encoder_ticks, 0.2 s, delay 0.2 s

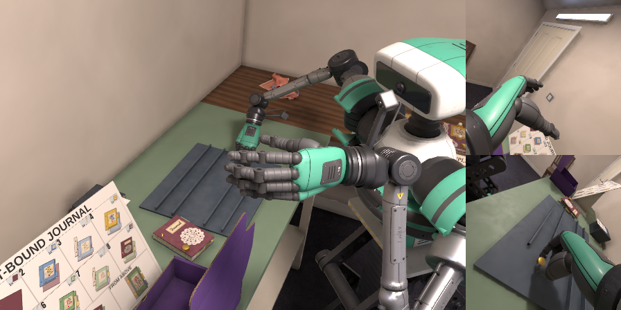R joints 86 114 -116 88 139 -60 -109, 211 -561 39, 1 -1 -100, 55 83 0, 7, tips 15 30 124, 16 60 126, 7 44 67, -10 41 60, -21 41 54. L joints 59 30 -7 131 24 -84 99, 500 178 610, 73 -67 -11, -68 -70 -22, 96, tips 15 12 123, 21 -106 124, 4 -106 125, -13 -107 122, -28 -104 102. Torso joints 291. Base. Camera 708 705 979, -27 -79 -56, -96 28 6
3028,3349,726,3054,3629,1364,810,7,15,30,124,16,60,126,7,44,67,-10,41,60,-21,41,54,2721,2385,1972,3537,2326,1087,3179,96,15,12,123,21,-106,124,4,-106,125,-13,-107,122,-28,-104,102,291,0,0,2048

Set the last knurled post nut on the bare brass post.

2986,3443,875,3266,3510,1450,923,0,15,35,123,16,55,124,7,44,66,-10,41,60,-20,40,55,2720,2385,1972,3537,2326,1088,3179,96,15,12,123,21,-106,124,4,-106,125,-13,-107,122,-28,-104,102,291,0,0,2048
